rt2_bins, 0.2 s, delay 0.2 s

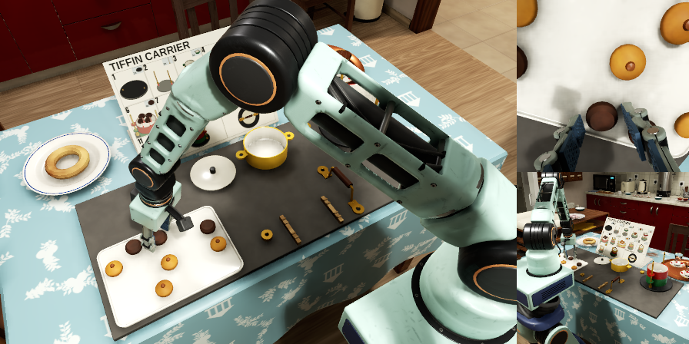R 502 358 42, 19 14 -97, -61 79 -1, 49. Base. Camera -45 368 829, 58 -29 -76, -47 -88 -2

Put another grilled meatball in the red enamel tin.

0 128 128 128 128 128 128 192 128 128 128
